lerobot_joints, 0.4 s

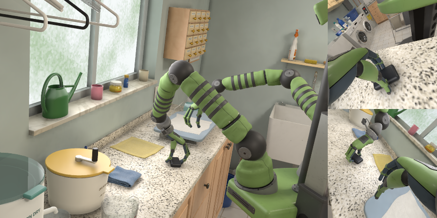R joints -9 58 28 75 -12 40 -54, 658 144 152, 1 3 -100, 9 99 3, 36, tips 15 15 147, 23 67 143, 6 67 144. L joints 31 36 14 106 3 52 -126, 509 323 22, 1 2 -100, 30 95 2, 58, tips 14 -5 146, 23 -77 144, 6 -78 143. Torso joints 511. Camera -1034 1167 792, 86 -42 -28, -41 -91 11
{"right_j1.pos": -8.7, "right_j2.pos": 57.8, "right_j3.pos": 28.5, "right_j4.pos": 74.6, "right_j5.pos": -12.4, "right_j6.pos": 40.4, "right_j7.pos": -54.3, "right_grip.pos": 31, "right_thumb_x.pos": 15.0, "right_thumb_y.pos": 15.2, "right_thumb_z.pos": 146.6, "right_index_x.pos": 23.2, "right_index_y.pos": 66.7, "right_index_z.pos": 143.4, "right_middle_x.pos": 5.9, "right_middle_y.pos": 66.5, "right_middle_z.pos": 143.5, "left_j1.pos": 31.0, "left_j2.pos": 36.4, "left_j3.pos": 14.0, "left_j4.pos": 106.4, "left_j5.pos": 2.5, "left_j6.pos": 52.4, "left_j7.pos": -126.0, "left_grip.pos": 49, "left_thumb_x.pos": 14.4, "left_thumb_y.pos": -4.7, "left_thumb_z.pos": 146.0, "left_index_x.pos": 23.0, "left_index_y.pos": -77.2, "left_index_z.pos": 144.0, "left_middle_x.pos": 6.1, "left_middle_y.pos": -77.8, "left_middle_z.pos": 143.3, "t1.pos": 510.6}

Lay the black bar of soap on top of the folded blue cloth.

{"right_j1.pos": -8.6, "right_j2.pos": 57.7, "right_j3.pos": 28.5, "right_j4.pos": 74.6, "right_j5.pos": -12.4, "right_j6.pos": 40.4, "right_j7.pos": -54.3, "right_grip.pos": 31, "right_thumb_x.pos": 15.2, "right_thumb_y.pos": 15.2, "right_thumb_z.pos": 146.7, "right_index_x.pos": 23.2, "right_index_y.pos": 66.6, "right_index_z.pos": 143.5, "right_middle_x.pos": 5.9, "right_middle_y.pos": 66.2, "right_middle_z.pos": 143.8, "left_j1.pos": 30.8, "left_j2.pos": 34.5, "left_j3.pos": 14.4, "left_j4.pos": 106.6, "left_j5.pos": 2.9, "left_j6.pos": 53.9, "left_j7.pos": -125.4, "left_grip.pos": 36, "left_thumb_x.pos": 15.4, "left_thumb_y.pos": -18.7, "left_thumb_z.pos": 148.0, "left_index_x.pos": 22.0, "left_index_y.pos": -67.2, "left_index_z.pos": 142.0, "left_middle_x.pos": 6.1, "left_middle_y.pos": -71.8, "left_middle_z.pos": 142.4, "t1.pos": 510.6}
